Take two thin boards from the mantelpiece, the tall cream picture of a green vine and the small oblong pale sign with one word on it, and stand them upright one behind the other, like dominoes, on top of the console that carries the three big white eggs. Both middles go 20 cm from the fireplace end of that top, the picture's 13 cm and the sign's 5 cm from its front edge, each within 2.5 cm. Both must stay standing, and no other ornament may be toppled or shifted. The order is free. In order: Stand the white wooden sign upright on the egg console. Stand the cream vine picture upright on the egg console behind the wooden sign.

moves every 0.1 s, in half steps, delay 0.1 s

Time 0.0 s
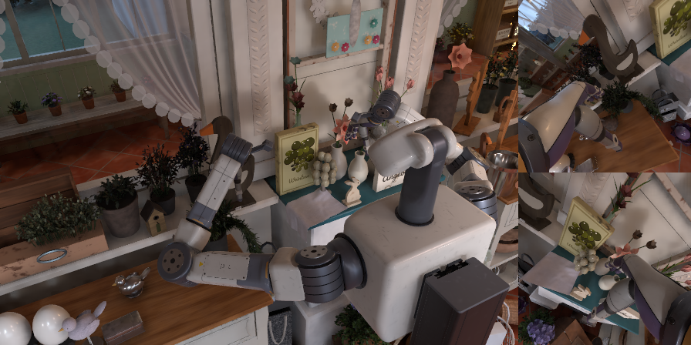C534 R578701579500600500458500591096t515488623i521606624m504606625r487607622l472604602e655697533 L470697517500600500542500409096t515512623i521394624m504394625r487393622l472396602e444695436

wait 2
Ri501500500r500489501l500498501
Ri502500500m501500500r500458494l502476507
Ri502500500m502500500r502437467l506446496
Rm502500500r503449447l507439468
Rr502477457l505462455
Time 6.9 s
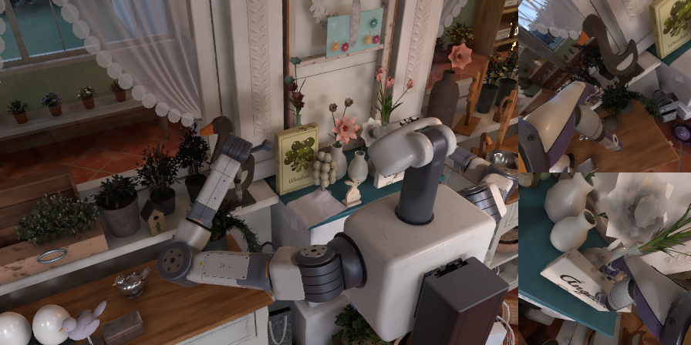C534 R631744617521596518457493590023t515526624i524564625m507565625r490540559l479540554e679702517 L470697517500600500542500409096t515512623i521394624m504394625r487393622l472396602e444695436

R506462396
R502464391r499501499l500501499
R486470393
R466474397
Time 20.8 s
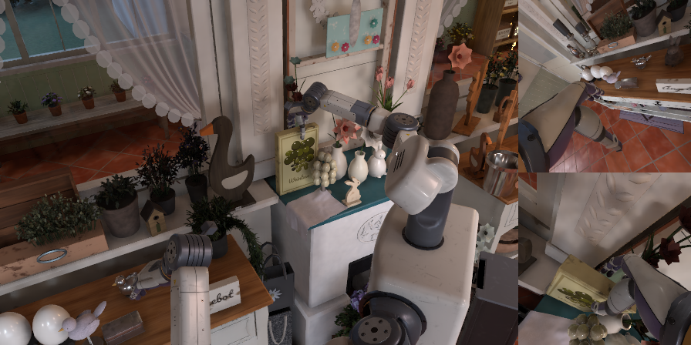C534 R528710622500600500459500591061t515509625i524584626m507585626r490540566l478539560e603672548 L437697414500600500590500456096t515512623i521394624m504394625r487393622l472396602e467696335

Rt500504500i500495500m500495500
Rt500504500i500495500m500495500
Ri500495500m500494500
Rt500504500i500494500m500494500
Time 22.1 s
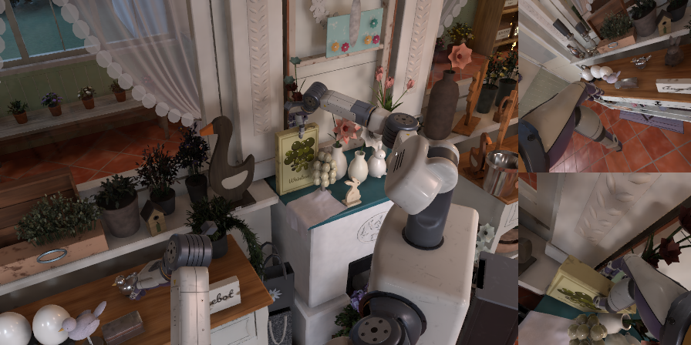C534 R528710622500600500459500591032t515520625i524567626m506567626r490540565l479539559e603672548 L437697414500600500590500456096t515512623i521394624m504394625r487393622l472396602e467696335

R500492500t502528492i498486496m500486495r500500497
R500480500r500500497l501500497
R497460499r500500497
R491442495r500500497l500500498
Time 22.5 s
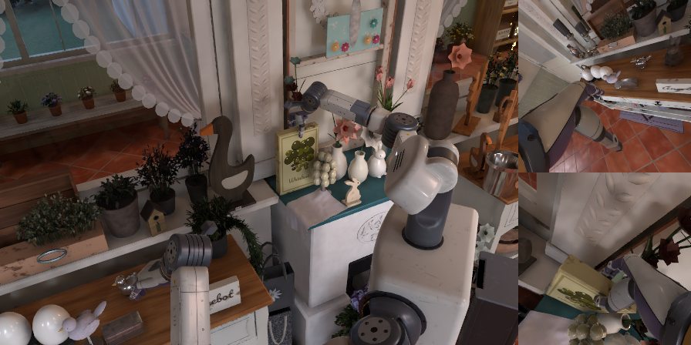C534 R528708622500600500459500591030t515521625i524566626m507567626r490540561l479539555e603672548 L437697414500600500590500456096t515512623i521394624m504394625r487393622l472396602e467696335

R480426489r500501497l500500498
R469422483
R462422481l500501498
R463430483r499501498
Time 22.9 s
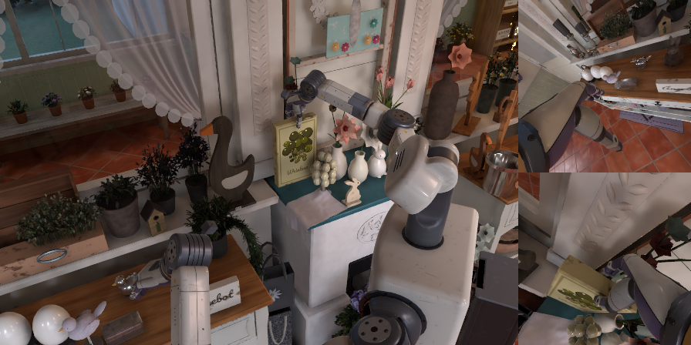C534 R525696620500600500459500591030t515521625i524566626m507567626r491541558l479539553e598668548 L437697414500600500590500456096t515512623i521394624m504394625r487393622l472396602e467696335

R468440485
R475450487
R484464492r500502499l500501499
R494482496
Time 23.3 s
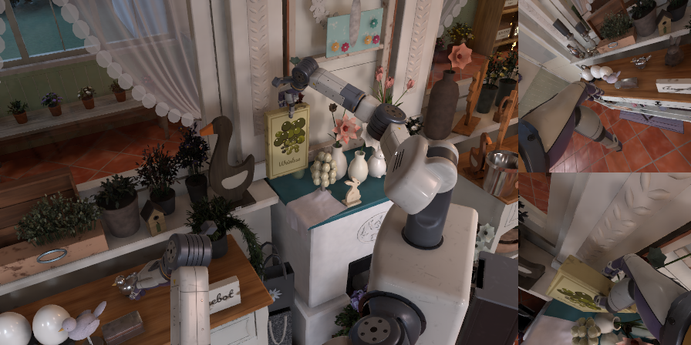C534 R518685617500600500459500591030t515521625i524566626m507567626r490541556l479540552e591663547 L437697414500600500590500456096t515512623i521394624m504394625r487393622l472396602e467696335

hold
hold
hold
hold
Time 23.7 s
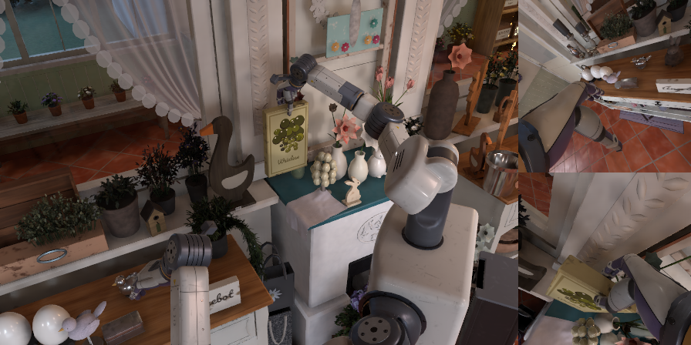C534 R517683617500600500459500591030t515521625i524566626m507567626r490543556l478541551e590662547 L437697414500600500590500456096t515512623i521394624m504394625r487393622l472396602e467696335

R500496496
hold
R501496497
hold
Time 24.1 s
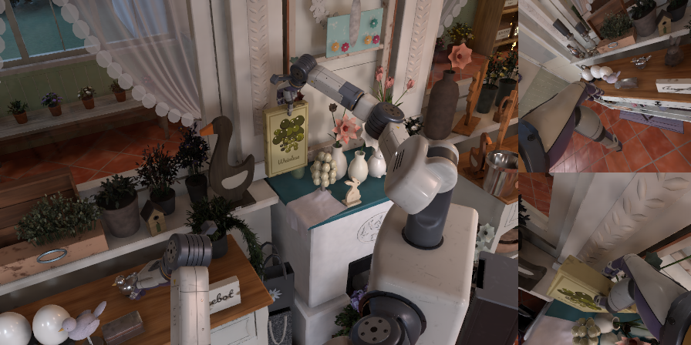C534 R517683617500600500459500591030t515521625i524566626m507567626r490543556l478541551e590662547 L437697414500600500590500456096t515512623i521394624m504394625r487393622l472396602e467696335

hold
R493486479500492500500
R484476457500484500500
R475466430500478500500
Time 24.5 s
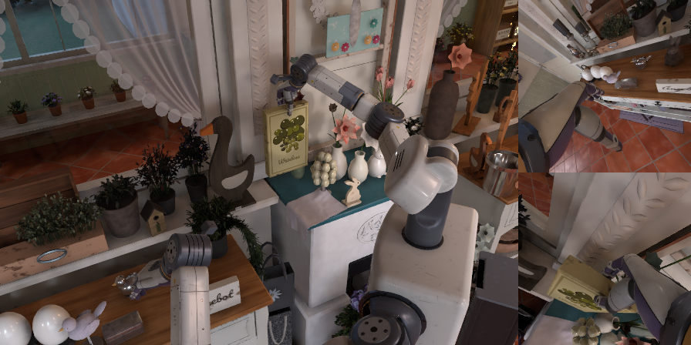C534 R516682615500600500456500590030t515521625i524566626m507567626r490543556l478541551e591662547 L437697414500600500590500456096t515512623i521394624m504394625r487393622l472396602e467696335

R475466413500476500500t504528492l500501500e522490500
R486472398499482498500
R500482390
R513492384498502501500
